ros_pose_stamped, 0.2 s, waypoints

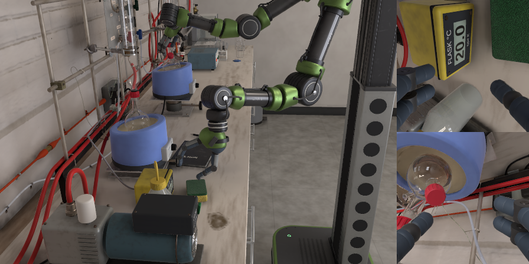R 769 -196 357, 37 -42 -83, 44 86 -24, 62, tips 0 -40 146, 12 40 146, -12 39 147. L 548 563 124, 61 20 -77, -79 7 -61, 57, tips 0 38 146, 12 -37 147, -12 -37 147. Camera 360 1616 690, 14 -91 -38, -99 -14 -3
right_pose: {position: {x: 0.7687, y: -0.1958, z: 0.3566}, orientation: {x: 0.192, y: 0.937, z: -0.175, w: 0.232}}
right_gripper: {position: 0.0621}
right_thumb: {thumb_x: 0.0000, thumb_y: -0.0398, thumb_z: 0.1456}
right_index: {index_x: 0.0115, index_y: 0.0397, index_z: 0.1464}
right_middle: {middle_x: -0.0115, middle_y: 0.0390, middle_z: 0.1471}
left_pose: {position: {x: 0.5480, y: 0.5626, z: 0.1239}, orientation: {x: -0.665, y: 0.665, z: -0.152, w: 0.303}}
left_gripper: {position: 0.0570}
left_thumb: {thumb_x: 0.0000, thumb_y: 0.0376, thumb_z: 0.1460}
left_index: {index_x: 0.0115, index_y: -0.0365, index_z: 0.1470}
left_middle: {middle_x: -0.0115, middle_y: -0.0365, middle_z: 0.1470}

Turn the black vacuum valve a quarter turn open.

right_pose: {position: {x: 0.7745, y: -0.1570, z: 0.3647}, orientation: {x: 0.250, y: 0.904, z: -0.072, w: 0.339}}
right_thumb: {thumb_x: 0.0000, thumb_y: -0.0404, thumb_z: 0.1457}
right_index: {index_x: 0.0115, index_y: 0.0388, index_z: 0.1464}
right_middle: {middle_x: -0.0115, middle_y: 0.0397, middle_z: 0.1472}
left_pose: {position: {x: 0.5100, y: 0.6265, z: 0.1310}, orientation: {x: -0.655, y: 0.622, z: -0.168, w: 0.394}}
left_gripper: {position: 0.0354}
left_thumb: {thumb_x: 0.0000, thumb_y: 0.0256, thumb_z: 0.1460}
left_index: {index_x: 0.0115, index_y: -0.0245, index_z: 0.1470}
left_middle: {middle_x: -0.0115, middle_y: -0.0245, middle_z: 0.1470}
